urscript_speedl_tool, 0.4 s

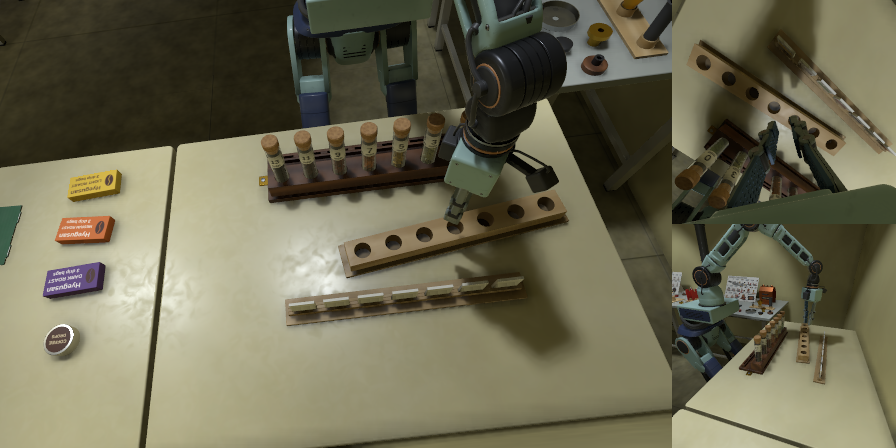R 158 574 308, 0 100 1, -46 1 -89, 23. Base. Camera 728, -7 90 44, 100 8 0

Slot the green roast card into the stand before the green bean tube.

speedl(in_tool([0.029, 0.136, 0.051, -0.01, 0.00, -0.73]), a=5)
rq_move(213)
set_base([0.000, 0.000, 0.000])
